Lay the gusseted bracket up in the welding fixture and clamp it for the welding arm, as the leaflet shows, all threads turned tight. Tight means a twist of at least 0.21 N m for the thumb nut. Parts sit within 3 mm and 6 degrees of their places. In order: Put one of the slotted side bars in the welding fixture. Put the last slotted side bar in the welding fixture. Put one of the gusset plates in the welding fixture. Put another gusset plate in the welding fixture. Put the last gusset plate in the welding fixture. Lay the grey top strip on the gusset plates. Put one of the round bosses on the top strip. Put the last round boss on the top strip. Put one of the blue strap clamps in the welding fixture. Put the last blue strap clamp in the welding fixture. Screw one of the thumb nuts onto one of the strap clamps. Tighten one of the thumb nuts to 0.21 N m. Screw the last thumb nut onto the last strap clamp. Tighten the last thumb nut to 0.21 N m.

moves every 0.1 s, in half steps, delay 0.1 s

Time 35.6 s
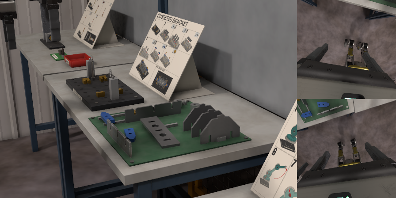C520 R439562537500600500535500406110e426521467 L396580601500600500535500406110e330526632

hold
R502502486
R505504466
R509508440
R514510418
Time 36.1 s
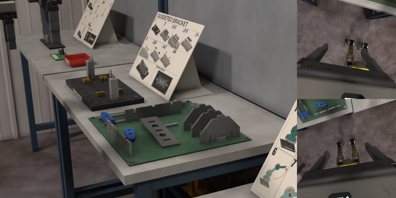C520 R440563530500600500535500406110e427522460 L396580601500600500535500406110e330526632

R515512406e494518414
R517512402e488522412
R515512402e485528415
R515512402
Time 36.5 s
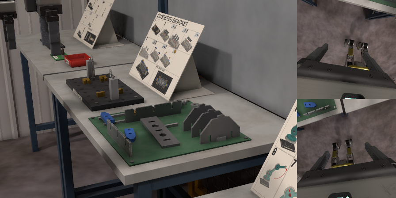C520 R444566508500600501535501406110e425528440 L396580601500600500535500406110e330526632

R515514400
R517514402
R517512402e473542433
R515512402e470542438
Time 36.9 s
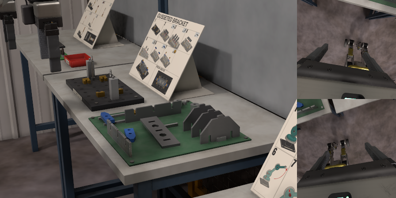C520 R447569489500600501535501406110e422535427 L396580601500600500535500406110e330526632

R515512402e470548442
R517512402e470548448
R516514404e470548455
R515512408e463536459
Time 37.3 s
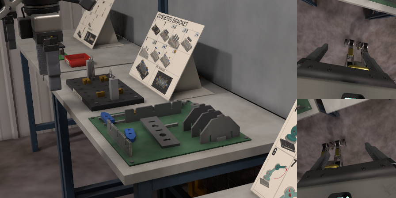C520 R451572464500600501535501406110e413549411 L396580601500600500535500406110e330526632

R512510424e465518470
R509506446e473506481
R506502468e484500491
hold
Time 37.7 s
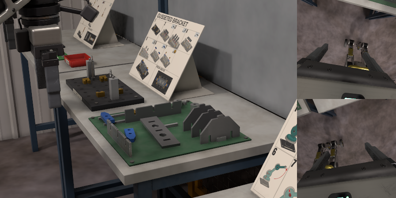C520 R453574452500600501535501406110e407551406 L396580601500600500535500406110e330526632

R501500498
hold
hold
R500494500 L500494500
R500482500e500480500 L500482500e500482500
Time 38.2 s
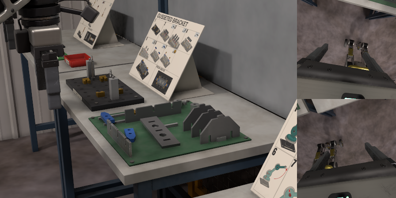C520 R453573451500600500535500406110e407551406 L396580601500600500535500406110e330526632

R499470502e500468500 L500470500e500468500
R499470502e500468500 L500470500e500468500
R500482500e500480500 L500482500e500480500
hold
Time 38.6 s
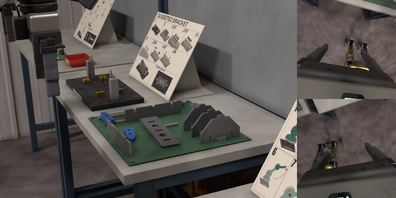C520 R453568452500600500535500406110e407546406 L396574601500600500535500406110e330520632

hold
hold
hold
B501500500
B508500502
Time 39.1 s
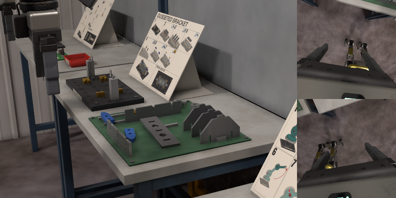C520 R453568452500600500535500406110e407545406 L396574601500600500535500406110e330520632

B521500506
B536500511
B547501514
B554501516
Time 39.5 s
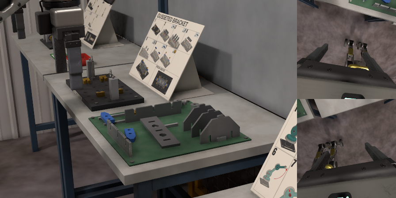C520 R468568460500600500538500407110e423545413 L406574608500600500538500407110e340519637

B557501516
B555501516
B548501514
B538500511
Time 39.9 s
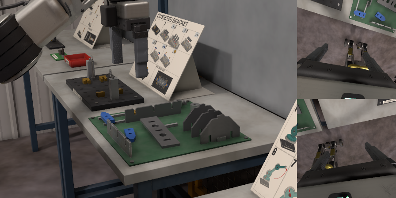C520 R493568476500600500542500409110e450545427 L425574620500600500542500409110e357520646

B525500507
B510500503
B504500493
B507500477
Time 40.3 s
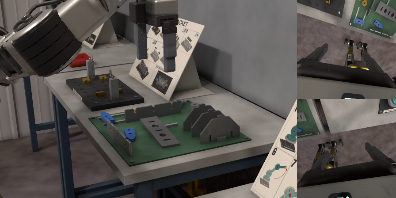C520 R499567479500600500542500409110e458545430 L430574624500600500543500410110e363519649

B514499461
R504502499 L506502500 B520499448
B524499439
R499500497 B526499435
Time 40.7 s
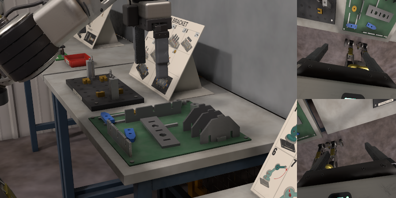C520 R497567464500600500528500404110e448545423 L451574618500600500529500404110e387519653

B525499436
B522499442
R500500500 B518499453
B513499467
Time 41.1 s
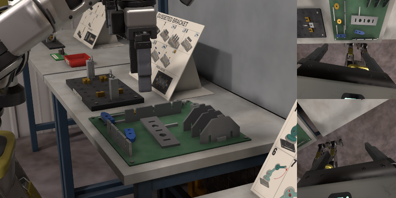C520 R492568448500600500511500401110e436545416 L474574608500600500511500401110e418519654

B507500483
R499498502
R499498504 L497500503
hold
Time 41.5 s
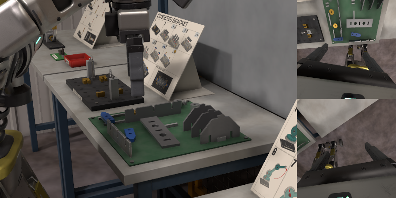C520 R491567446500600500508500400110e435545415 L478574606500600500508500400110e423519653

hold
hold
hold
L500500506500498500500
L501498515501494498500
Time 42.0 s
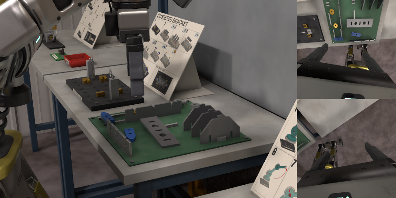C520 R491568446500600500508500400110e435545415 L477574606500600500508500400110e423520654

L503496524499490496500e482506509
L502498532499488496500e476508509
L502498539497486495500e473512512
L502498547497482495500e467518517
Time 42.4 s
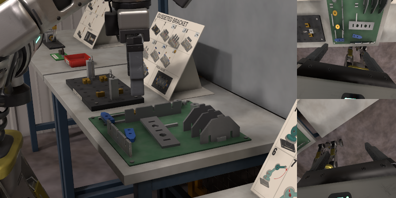C520 R491568446500600500508500400110e435545415 L478573612503600499516499401110e418522656

L500500552497480495500e465522518
L497504556496478494500e462528519
L496508560494476494500e460532521
L493514561493476496500e461540523
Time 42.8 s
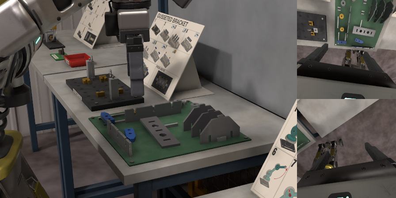C520 R491568446500600500508500400110e435545415 L478574624508600496532494405110e409528661

L494520559490478497500e465546523
L494528553490478497500e470552522
L495534547490480499500e476556522
L498540539487482500500e483560520
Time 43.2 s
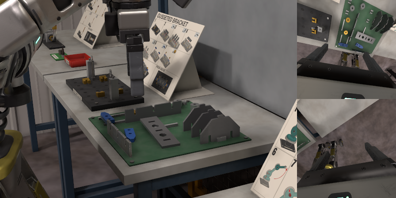C520 R491567446500600500508500400110e435545415 L476579637512599490547486413110e403540666

L501546530487486500500e493562517
L504550520489490503500e501564515
L510552509491492503500e515564513
L517552499492496504500e524562512
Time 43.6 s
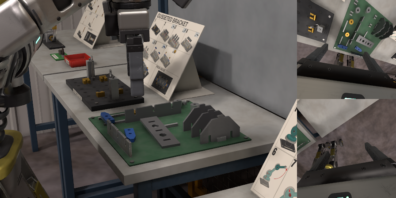C520 R491568446500600500508500400110e435545415 L477589643512598481556478420110e403555669

L521552488492500504500e530554510
L523550480494504504500e539550504
Re500502500 L529544476498506506500e548546501
L531538470500508506500e554536501
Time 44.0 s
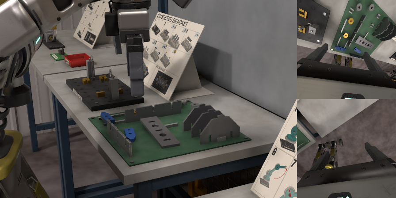C520 R491567446500600500508500400110e435545415 L482601639508597476556476421110e411566670

L532530466505510504500e556522497
L529528467507512504500e550516495
L531522470510512503500e553510492
L528518471512512502500e549504491
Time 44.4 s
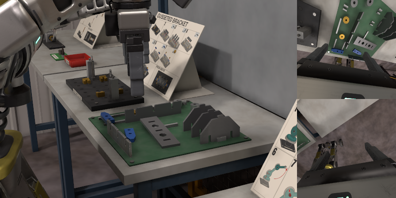C520 R491568446500600500508500400110e435545415 L488607633503598479551480416110e420570669

L526512472512510502500e547496490
L524508478512510502500e544496489
L522504484513510500500e539490489
L519502485513508500500e533488489
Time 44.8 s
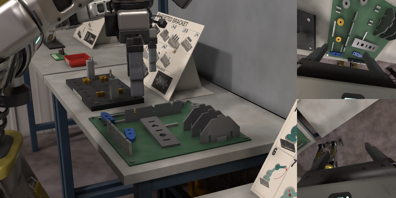C520 R491567446500600500508500400110e435545415 L494610627500599489543490410110e433569666

L516500488513506500500e528486492
L513502492511506499500
L510500495509504499500
L507498498504502499500
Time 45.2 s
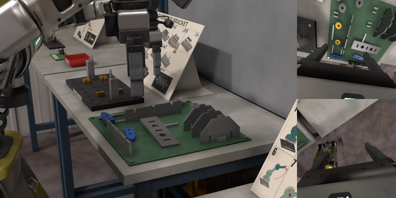C520 R491568446500600500508500400110e435546415 L498610625500600497539498408110e438567665

L503498499502502501500
hold
hold
L500504500501500498460
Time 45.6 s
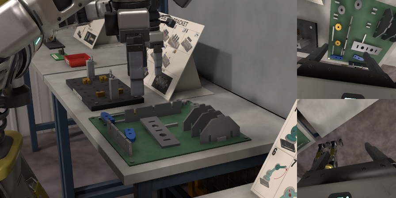C520 R491567446500600500508500400110e435545415 L498610624500600500538500407110e440567664

L502524501501500498460
L502548501500500500460e495506503
L503572499500500500460
L503586499500500500468
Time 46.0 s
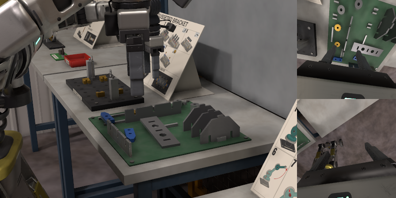C520 R491568446500600500508500400110e435545415 L499616624500600500538500407062e439568664

L500578500
L500556500
L500532500
L500516500
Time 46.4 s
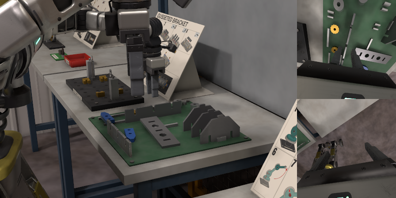C520 R491568446500600500508500400110e435545415 L499632624500600500538500407030e439572664

hold
hold
hold
hold
hold
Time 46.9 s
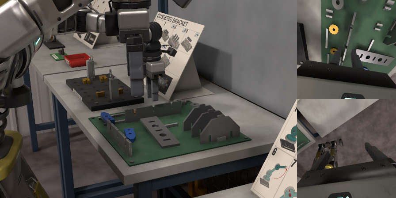C520 R491568446500600500508500400110e435545415 L499634624500600500538500407030e439573664

L502520501
L502540501
L502550501
L500550500
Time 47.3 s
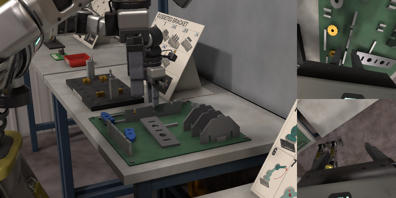C520 R491568446500600500508500400110e435545415 L499641624500600500538500407030e440575663

L500536500
L500520500
L500510500
hold
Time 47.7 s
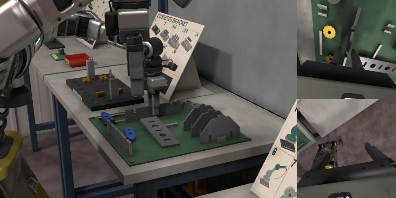C520 R491568446500600500508500400110e435545415 L499647624500600500538500407030e440577663

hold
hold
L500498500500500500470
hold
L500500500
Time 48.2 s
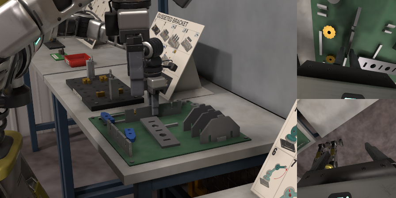C520 R491568446500600500508500400110e435545415 L499646625500600500538500407005e440577663

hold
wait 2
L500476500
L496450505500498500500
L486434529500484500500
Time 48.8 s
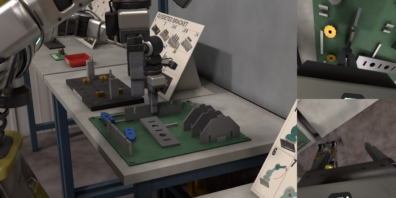C520 R491568446500600500508500400110e435545415 L499641625500600500538500408007e439576664

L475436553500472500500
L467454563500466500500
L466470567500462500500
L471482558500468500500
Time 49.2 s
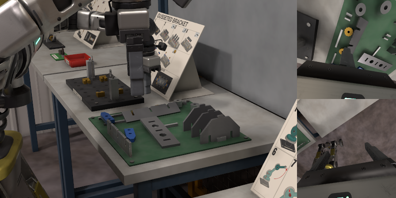C520 R491568446500600500508500400110e435545415 L493631636501600500557500418000e430572667

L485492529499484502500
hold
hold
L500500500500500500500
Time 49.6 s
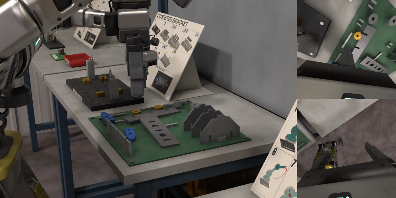C520 R491568446500600500508500400110e435545415 L491629642500600500566500425000e424570669

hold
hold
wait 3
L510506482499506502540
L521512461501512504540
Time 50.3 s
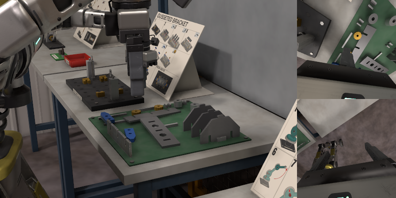C520 R491567446500600500508500400110e435545415 L491629641500600500566500424000e426570669

L531520443501518504540
L536526434500522506519
L527530450500518506500
L515530471499510502500
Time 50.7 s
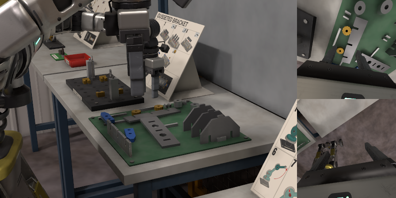C520 R491568446500600500508500400110e435545415 L498634629495600500554503416059e439574664

L506524489
L501514498
L500506500500500500500
hold
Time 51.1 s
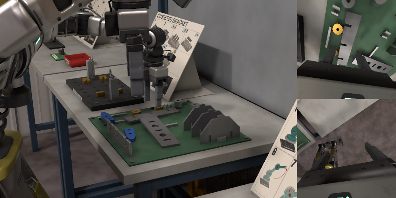C520 R491568446500600500508500400110e435545415 L499639626495600500552503414059e440576663

hold
hold
hold
L500512500
L500524500498500499500
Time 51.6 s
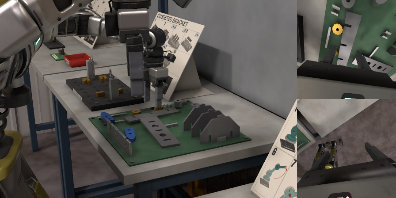C520 R491568446500600500508500400110e435545415 L499639626495600500552503414059e440576663

L499528502
L499526502499500497500
L500518500499500497500
L498510499
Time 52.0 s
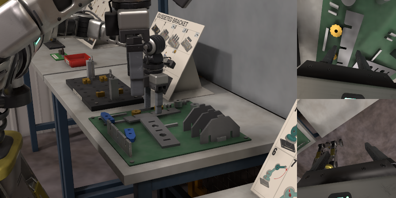C520 R491568446500600500508500400110e435545415 L499645627496600499552501414059e440578663

L500504500
L500502500
hold
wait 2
L500504500
